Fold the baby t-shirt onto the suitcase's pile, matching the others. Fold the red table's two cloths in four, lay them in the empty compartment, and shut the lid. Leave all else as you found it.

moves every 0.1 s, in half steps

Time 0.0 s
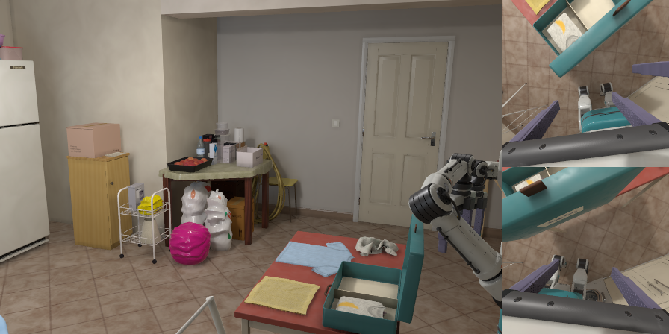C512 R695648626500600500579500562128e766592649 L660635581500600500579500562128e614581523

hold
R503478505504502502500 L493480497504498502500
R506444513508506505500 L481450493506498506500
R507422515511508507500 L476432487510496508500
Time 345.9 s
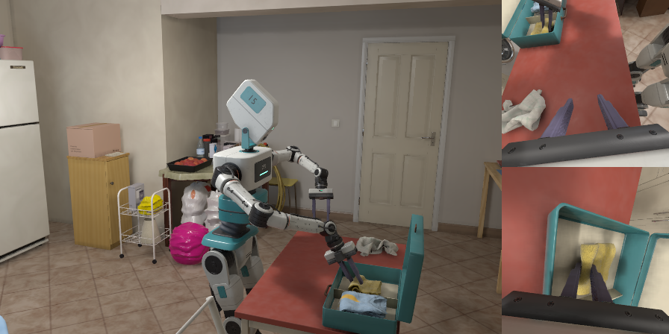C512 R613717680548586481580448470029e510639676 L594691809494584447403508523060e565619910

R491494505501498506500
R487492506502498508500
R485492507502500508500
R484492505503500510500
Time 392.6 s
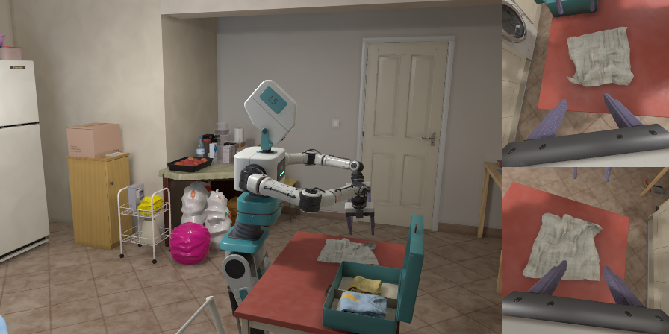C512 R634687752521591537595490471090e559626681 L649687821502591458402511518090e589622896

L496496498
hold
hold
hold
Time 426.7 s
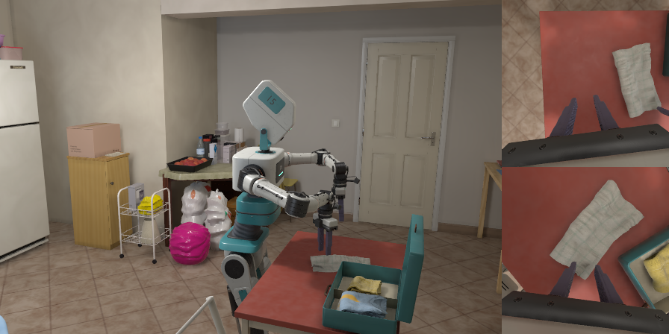C512 R587703734502600503548501412050e546627668 L618684794508600498478500402040e604617870

R521496504500466500500e513494511
R521496504499466498505
R521496504497466499500
R522496505498466501505
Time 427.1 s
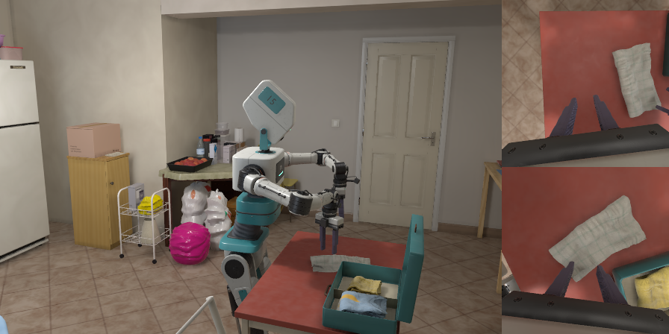C512 R592703735502600502569501428060e549626671 L618684794508600498478500402040e604617870

R521496504500468500500
R521496504500468500505
R521496504497466499500
R521494504497466499505
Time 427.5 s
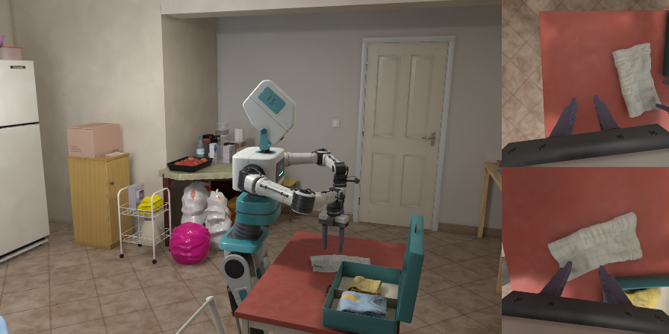C512 R597702736501600502586500448070e552625674 L618684794508600498478500402040e604617870

R521496504498466501500
R521496504500466500505
R521496504500466500500
R521496504499468498505
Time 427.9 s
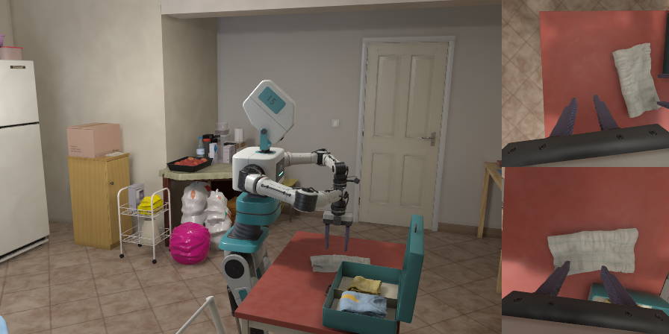C512 R601701737500600501596501472080e555624677 L618684794508600498478500402040e604617870

R522496505497468499500
R519496505498468501500e513490513
R513498502500480500500e506492506
Re500498500
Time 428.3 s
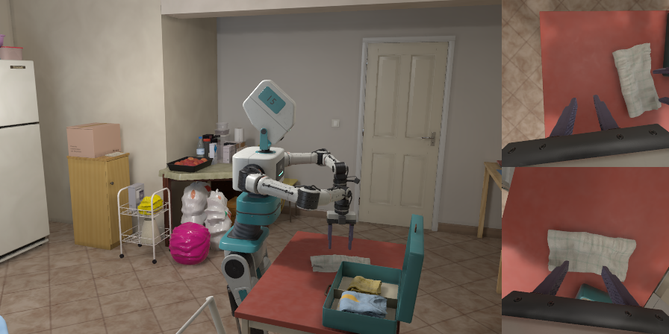C512 R605700737500600501600500490080e557623679 L618684794508600498478499402040e604617870

hold
hold
R504520502
R510542505
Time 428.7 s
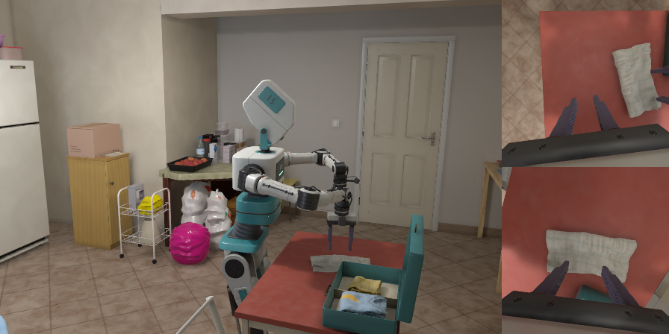C512 R605703738500600501599500490080e558624680 L618684794508600498478500402040e604617870

R511550507498498501500
R511548507
R510548505499498498500
R510546505
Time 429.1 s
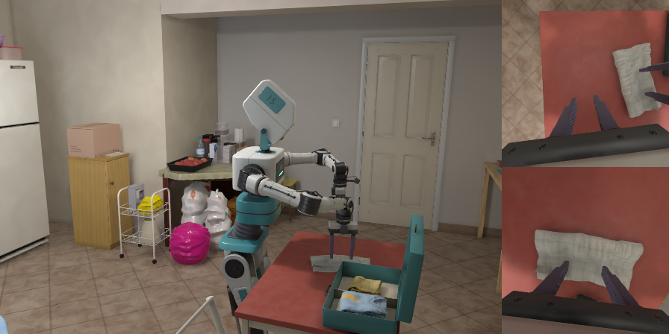C512 R608714739500600500600500491080e560630684 L618684794508600498478500402040e604617870

R507540503
R503532501
R500528500e502504503
R500524500e502504503
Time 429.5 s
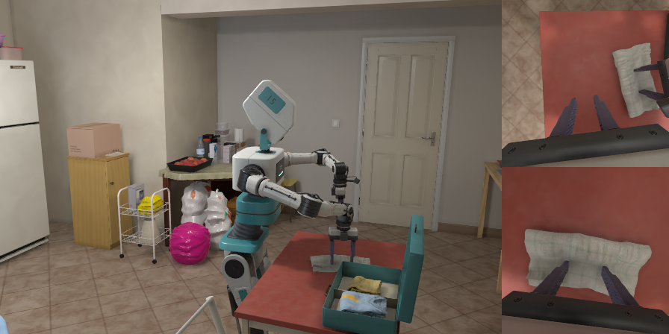C512 R608721739500600500600500492080e560633685 L618684794508600498478500402040e604617870

R500514500
R500504500
hold
hold
R500502500
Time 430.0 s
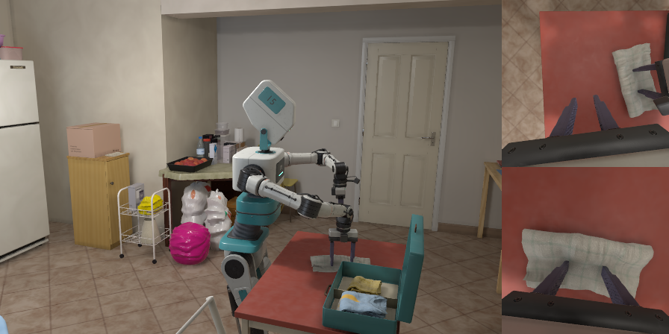C512 R608722739500600500600500491080e560634686 L618684794508600498478499402040e604617870

R500506500
R500510500
R500510500
R500512500
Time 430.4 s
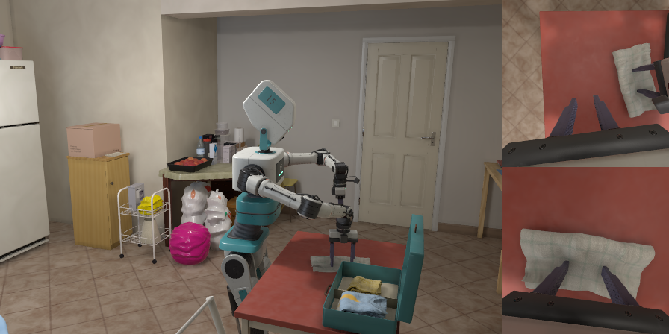C512 R608723739500600500600500491080e560634686 L618684794508600498478499402040e604617870

hold
hold
hold
R499512498500500500493
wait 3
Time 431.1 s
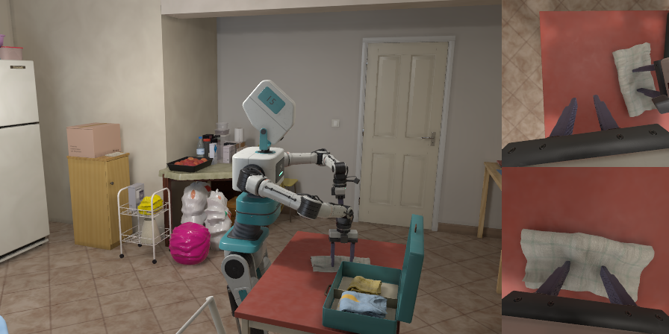C512 R609723739500600500600500491073e560634686 L618684794508600498478499402040e604617870

R497510499500500500497
hold
R497512499500500500495
hold
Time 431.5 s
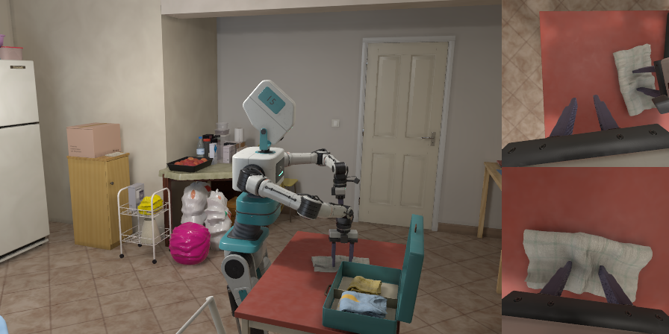C512 R609723739500600500600500491066e560634686 L618684794508600498478499402040e604617870

hold
hold
R497512499500500500493
hold
R497514499500500500497
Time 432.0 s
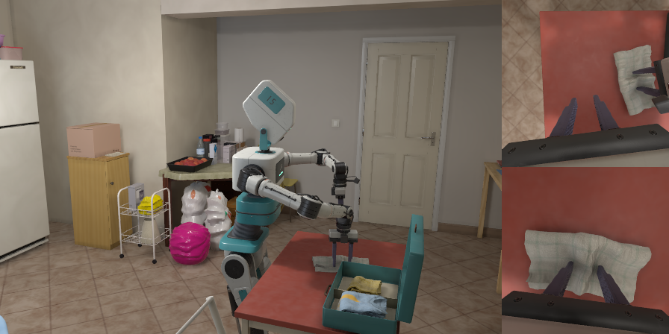C512 R609723739500600500600500491059e560634686 L618684794508600498478499402040e604617870

hold
R499512498500500500495
hold
R497512499500500500497
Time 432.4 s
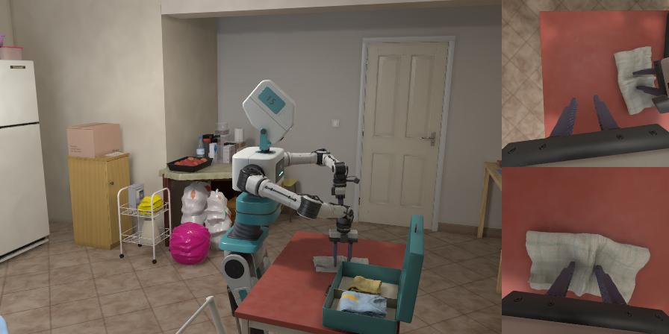C512 R609723740500600500600500491052e560634686 L618684794508600498478499402040e604617870

hold
R497512499500500500495
hold
R497514499500500500497
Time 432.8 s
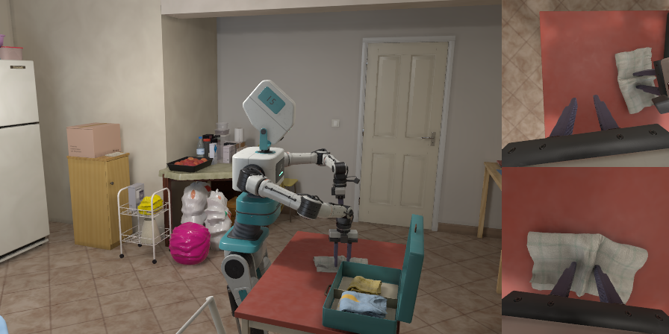C512 R609723740500600500600500491045e560634686 L618684794508600498478499402040e604617870

hold
R499512498498500501495
hold
R497512499500500500497
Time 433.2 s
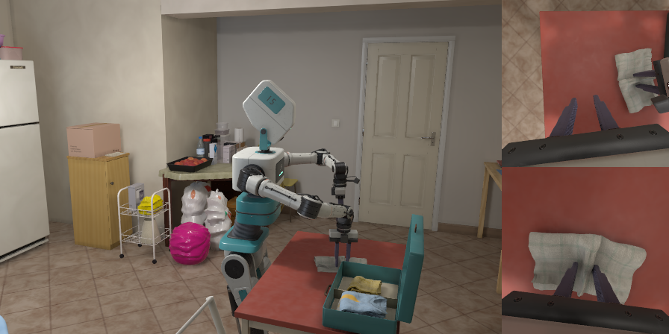C512 R609723740500600500600500491037e560634686 L618684794508600498478499402040e604617870

hold
R496512498500500500495
hold
R496512498500500500497
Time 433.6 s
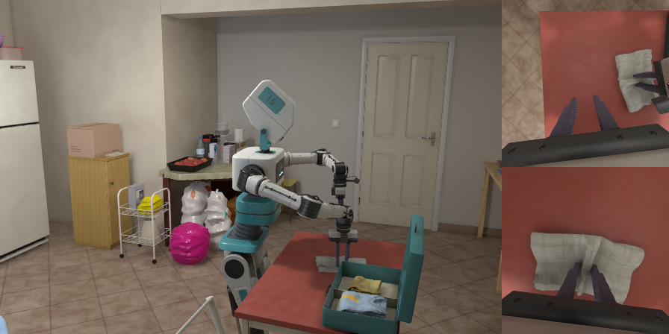C512 R609723740500600500600500491030e560634686 L618684794508600498478499402040e604617870

hold
R499512498498500501495
hold
R499512498500500500500
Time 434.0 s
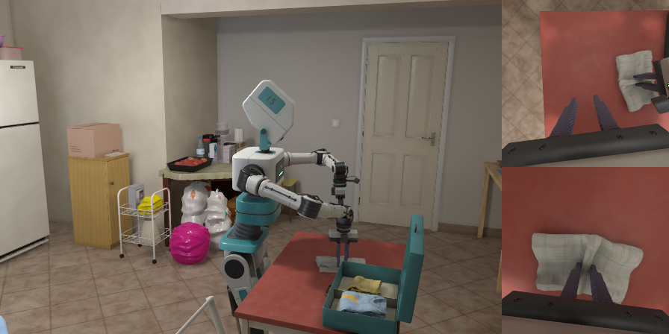C512 R609723740500600499600500491022e560634686 L618684794508600498478499402040e604617870

hold
R499510498500500500492
hold
hold
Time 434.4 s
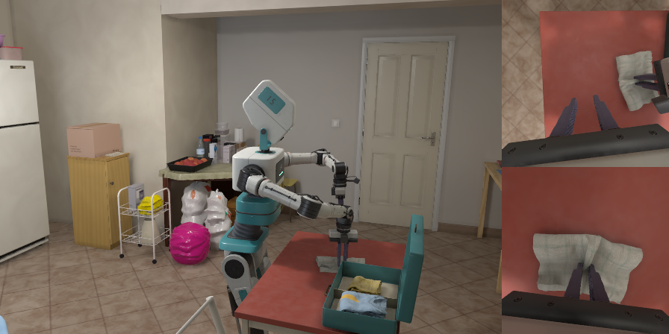C512 R609723740500600500600500491015e560634686 L618684794508600498478499402040e604617870

hold
R497512499500500500494
hold
R499510498500500500497
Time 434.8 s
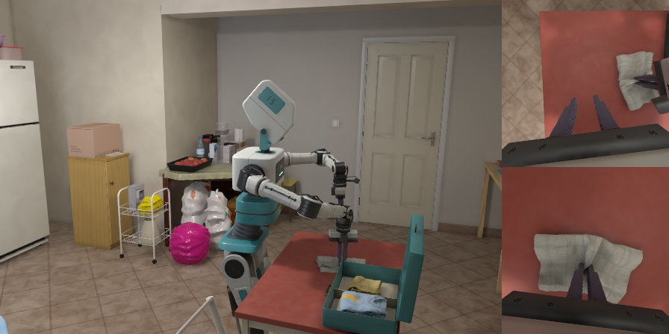C512 R609723740501600500600499491006e560634686 L618684794508600498478499402040e604617870

hold
hold
hold
hold
hold
hold
R496512498
hold
hold
hold
R497510499
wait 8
R496512498
hold
R496510498
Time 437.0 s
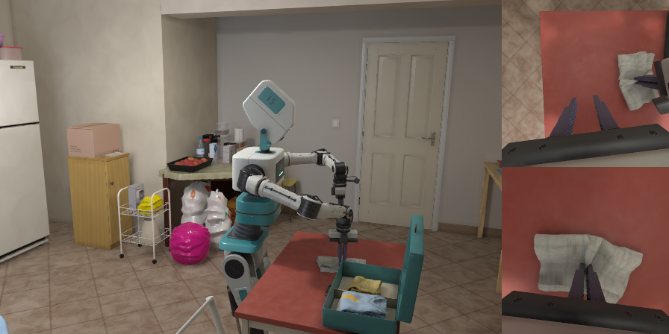C512 R609723740501600500600499491006e560634686 L618684794508600498478499402040e604617870

hold
hold
hold
hold
R497512499
hold
hold
R496510498
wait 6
R497512499
hold
hold
R496510498
hold
hold
hold
hold
hold
R497512499
hold
hold
R496510498
hold
hold
hold
hold
R497512499
hold
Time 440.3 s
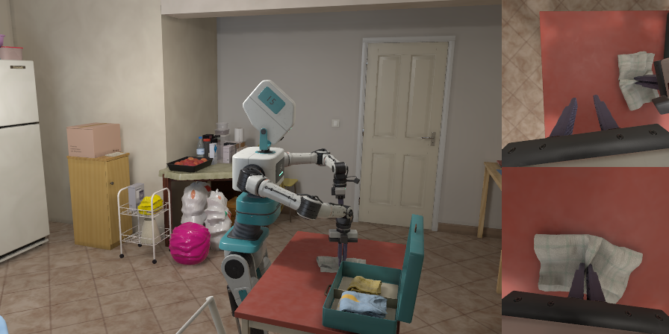C512 R609723740501600500600499491006e560635686 L618684794508600498478499402040e604617870

hold
hold
R496510498
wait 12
R500500500500500500500
hold
R500502500500500500495
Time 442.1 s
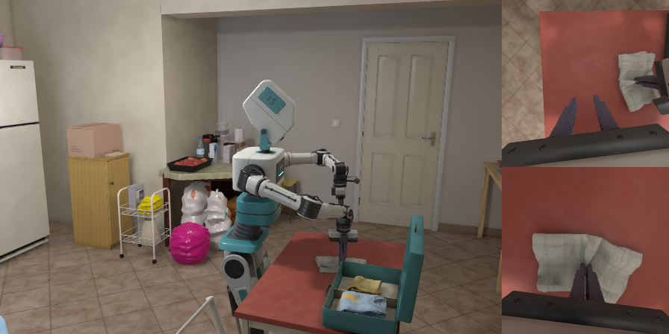C512 R609723740501600500600499491004e560634686 L618684794508600498478499402040e604617870

hold
hold
R500502500500500500510
R500502500500500500507
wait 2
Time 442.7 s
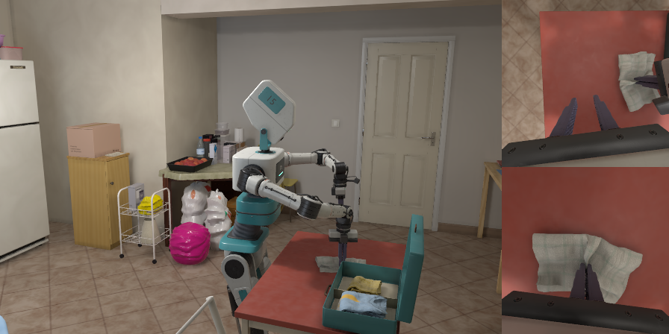C512 R609723740501600500600499491003e560634686 L618684794508600498478499402040e604617870

hold
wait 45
R500500500500500500495
R500500500500500500495
R500502500500500500495
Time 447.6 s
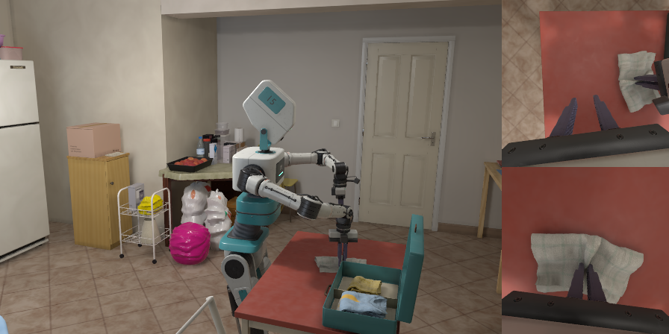C512 R609723740501600500600499491009e560635686 L618684794508600498478499402040e604617870

hold
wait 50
R499496498
R497492499499500503500
R499486498
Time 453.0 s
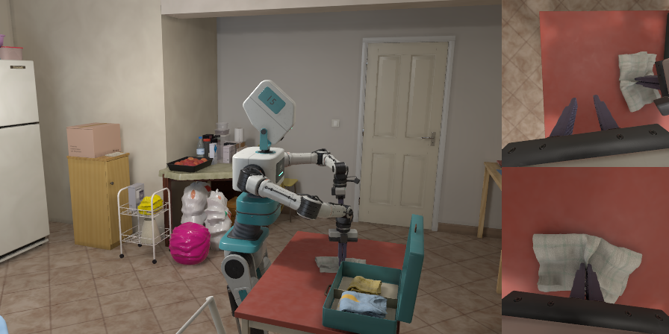C512 R608723739501600500600499491003e560634686 L618684794508600498478499402040e604617870

R500480500
R500472500
R500466500
R500464500
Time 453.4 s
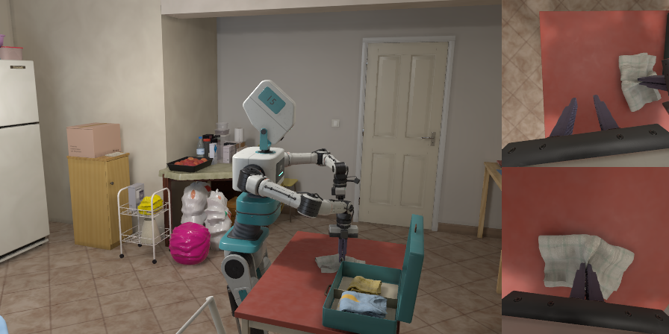C512 R608716739500600500600500491003e560631685 L618684794508600498478499402040e604617870

R500462500499502503500
R500462500
R500462500500500500500
R500462500
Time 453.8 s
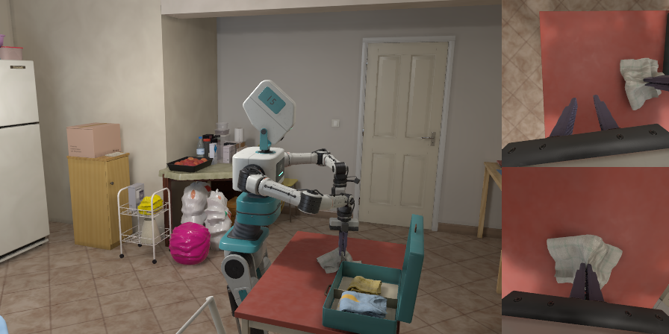C512 R608709739499600500600501491003e560628684 L618684794508600498478499402040e604617870

R500464500
R500464500
R500462500500502500500
R500462500e501478497
